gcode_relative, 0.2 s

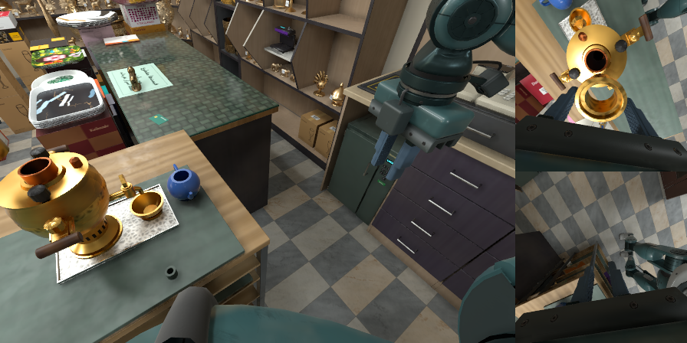R 334 -288 285, 0 0 -100, -99 -10 0, 26. L 504 351 335, 1 1 -100, -92 39 0, 79. Base. Head -13 44. Camera 109 -18 543, 70 -17 -70, -23 -97 0

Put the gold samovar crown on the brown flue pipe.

T2 G91 G1 X-4.6 Y-39.3 Z-5.7 A0.0 B-0.1 C-13.6 S68.7
